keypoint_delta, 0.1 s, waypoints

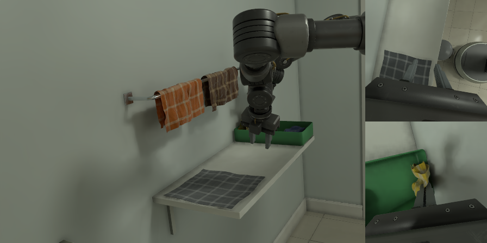R 269 402 1703, -45 84 31, -69 -54 47, 2. L 210 383 1197, 4 87 48, 80 27 -54, 42. Base. Camera 1339, -3 23 97, 99 12 0

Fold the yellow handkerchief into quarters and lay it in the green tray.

R521509487497498501503503497 L500500499 B500500500
